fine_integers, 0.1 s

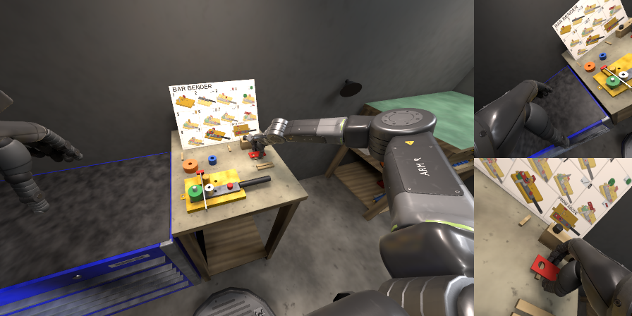R 622 -298 18, 4 0 -100, 100 0 4, 35, tips 15 16 124, 24 67 126, 6 66 125, -10 40 66, -21 39 59. L 363 218 301, 0 -1 -100, -100 0 0, 96, tips 15 13 123, 21 -106 124, 4 -106 125, -12 -107 121, -28 -103 103. Base. Head -17 40. Camera 97 -25 520, 70 -23 -68, -29 -96 1
62232,-29845,1839,22020,22046,405,3517,1500,1615,12433,2360,6652,12572,608,6612,12540,-984,4022,6572,-2142,3939,5939,36266,21821,30146,22198,-22196,119,9600,1462,1255,12270,2094,-10553,12417,365,-10577,12483,-1243,-10677,12118,-2768,-10320,10287,0,0,0,-2996,7004

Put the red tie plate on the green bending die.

62210,-29863,1844,22021,22043,404,3351,1512,1605,12431,2360,6052,12572,679,6754,12533,-984,4017,6572,-2093,3945,5948,36271,21831,30149,22196,-22196,127,9600,1467,1262,12268,2089,-10569,12411,371,-10595,12481,-1236,-10614,12161,-2802,-10440,10189,-3,0,-1,-2998,7001
